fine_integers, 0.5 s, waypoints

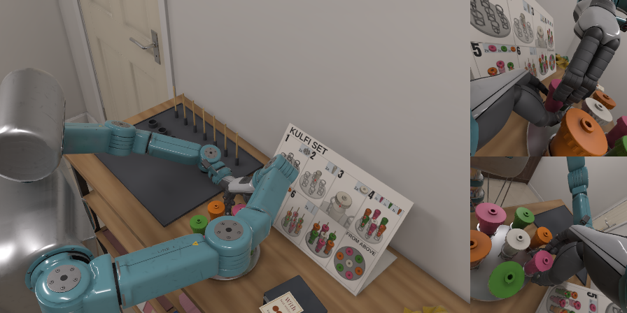R 530 -22 123, 0 0 -100, -42 91 0, 55, tips 15 12 124, 21 82 126, 4 82 125. L 535 -16 70, -46 -77 -44, -86 52 0, 27, tips 15 -18 124, 15 -76 125, 6 -43 74. Base. Camera 99 -749 1083, 37 65 -67, 87 -49 1
53017,-2191,12264,6757,-30677,-47,5544,1499,1169,12439,2075,8226,12560,430,8200,12539,53545,-1586,6965,10225,-18186,6429,2716,1520,-1767,12440,1520,-7620,12533,634,-4347,7422,0,0,0

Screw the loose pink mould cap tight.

53011,-2186,11988,6759,-30679,-49,4996,1499,1569,12439,2075,7876,12560,430,7800,12539,53562,-1562,6978,10233,-18188,6429,1460,1532,-2641,12443,1529,-6682,12536,634,-4352,7414,-24,11,-5
